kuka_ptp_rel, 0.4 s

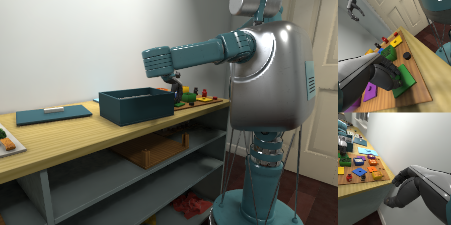R joints -3 147 -21 94 31 57 99, 499 -372 1042, -5 32 -95, 81 57 15, 48, tips 15 15 124, 21 78 126, 4 78 125. L joints 76 67 -73 124 96 -55 -31, 415 186 834, 1 -1 -100, -16 99 -2, 15, tips 16 -30 125, 24 -59 126, 7 -60 126. Torso joints 198. Base. Camera -266 1022 1068, 63 -73 -27, -75 -66 2

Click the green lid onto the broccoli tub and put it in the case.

R: PTP_REL {A1 0.12, A2 -0.02, A3 -0.08, A4 0.07, A5 -0.02, A6 0.02, A7 -0.03}
R: GRIP(48.3)
L: PTP_REL {A1 0.99, A2 0.27, A3 0.79, A4 0.54, A5 0.95, A6 -1.10, A7 0.62}
L: GRIP(0.4)
L: SET_thumb({thumb_x 0.1, thumb_y -6.4, thumb_z 0.2})
L: SET_index({index_x -0.8, index_y -1.2, index_z 0.2})
